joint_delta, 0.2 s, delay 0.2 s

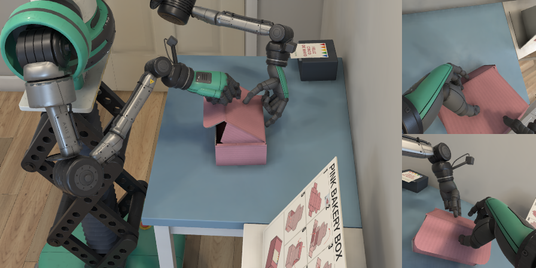R joints 10 31 -45 135 -11 -74 64, 403 -34 1012, 32 26 -91, 95 -6 32, 34, tips 15 12 124, 15 79 125, 7 43 75, -10 40 66, -21 39 60. L joints 49 12 -42 58 72 -85 40, 489 -8 944, -69 -54 -48, -67 22 71, 50, tips 12 -3 124, 15 -92 125, 7 -44 74, -10 -40 66, -21 -39 60. Torso joints 369. Base. Camera 493 -1341 2080, -9 73 -67, 100 8 -5

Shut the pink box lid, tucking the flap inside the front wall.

R398519448403053738718497t500503500i500500500m500500500l500500499 L501499501497500502497501t502501500i499500500m500500500r500500500l500500500 B500500500
